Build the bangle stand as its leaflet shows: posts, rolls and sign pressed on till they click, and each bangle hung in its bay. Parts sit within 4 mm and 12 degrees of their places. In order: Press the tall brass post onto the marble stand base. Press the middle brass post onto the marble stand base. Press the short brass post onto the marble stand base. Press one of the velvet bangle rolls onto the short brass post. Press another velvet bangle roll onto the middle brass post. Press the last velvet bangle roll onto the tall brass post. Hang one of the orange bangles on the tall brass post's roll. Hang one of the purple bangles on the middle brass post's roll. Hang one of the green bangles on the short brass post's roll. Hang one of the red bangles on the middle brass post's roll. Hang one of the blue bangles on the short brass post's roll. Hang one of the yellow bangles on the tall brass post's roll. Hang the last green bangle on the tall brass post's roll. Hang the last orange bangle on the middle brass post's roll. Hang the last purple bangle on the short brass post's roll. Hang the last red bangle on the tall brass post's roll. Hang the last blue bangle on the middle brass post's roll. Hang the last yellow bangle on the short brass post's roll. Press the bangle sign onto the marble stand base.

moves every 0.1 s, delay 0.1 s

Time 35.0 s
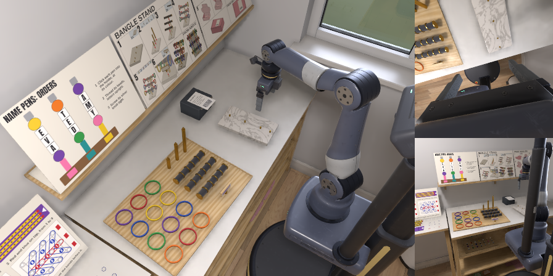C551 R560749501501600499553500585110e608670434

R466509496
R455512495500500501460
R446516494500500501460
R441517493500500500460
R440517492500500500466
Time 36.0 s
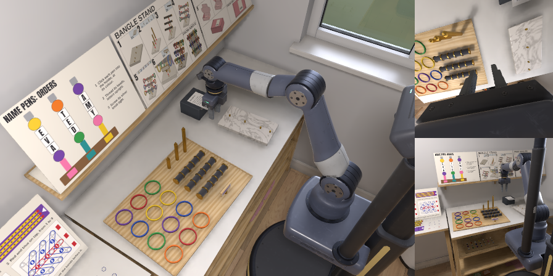C551 R508764494501600500553500585036e575685448

R446516493
R454515494500500502500
R469514497
R485513499
R495508500
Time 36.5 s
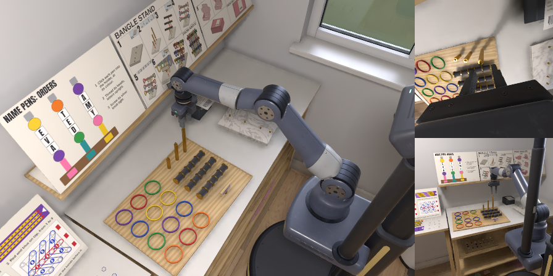C551 R481773491501600500553500585036e555704452

R499502500
hold
hold
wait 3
R502499500
R503498500
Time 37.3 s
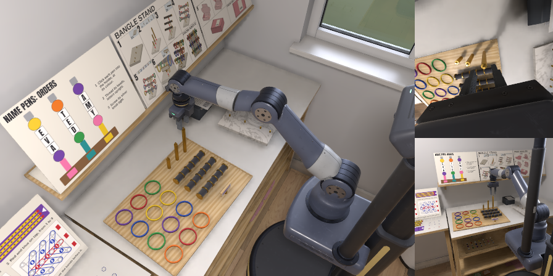C551 R479776491500600500553500585036e554705452

hold
R501499500
hold
R501501500
R502507499
R502514499
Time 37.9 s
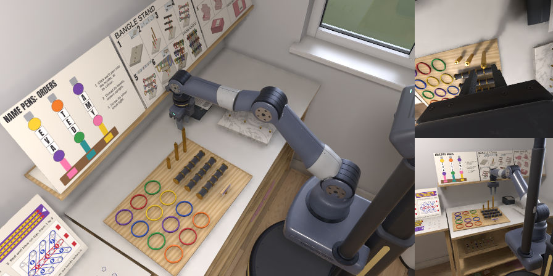C551 R479776491500600500553500585036e554705452

R501520499
R501524500
R501522500
R501516500
R501508500
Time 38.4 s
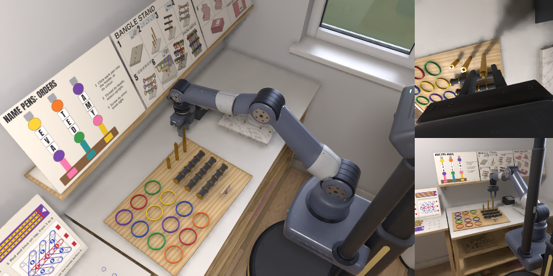C551 R479788491500600500553500585036e553707453

hold
hold
R501499500500500500464
hold
hold
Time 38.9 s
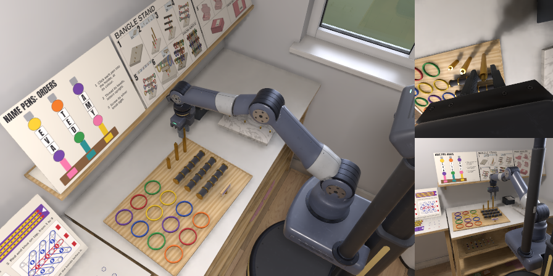C551 R479789491500600500553500585028e552708453

hold
hold
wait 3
R501489500
R502479500
R505473503
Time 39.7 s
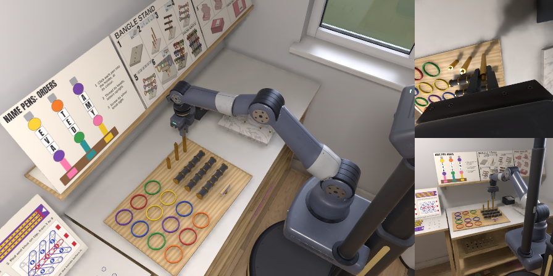C551 R479787491500600500553500585015e553707453

R510473509500502500500
R518482518500505500500
R526494527500508500500
R536499537500510500500
R543499543500512500500
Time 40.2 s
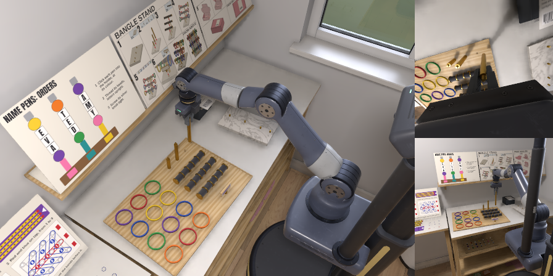C551 R486778498500600500558500581015e558702455

R545498547501513500500
R545499546501513500500
R546499547500513500500
R545499546500513500500
R542500543500512499500
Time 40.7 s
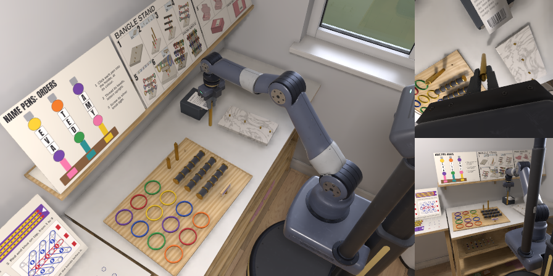C551 R510777523500600500576500565015e570699466

R537500537500511499500
R528502526500508500500
R518505515501504500500
R509504506
R503501501
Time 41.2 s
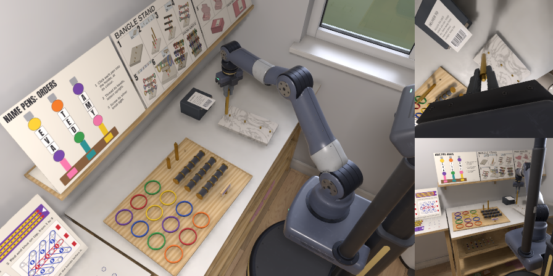C551 R527779540500600500586500551015e577701474

R501499499
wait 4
R500499499
hold
hold
R501499499
hold
hold
R501499499
